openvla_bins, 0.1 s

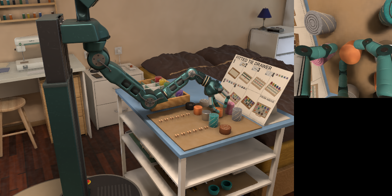R 396 51 1534, 44 86 25, -86 32 41, 42, tips 0 -21 148, 29 17 151, -28 16 151. Base. Camera 724, -3 -92 -39

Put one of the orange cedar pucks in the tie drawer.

123 114 126 128 128 128 46 128 128 128 128 128 128 128 128 128 128 128 128
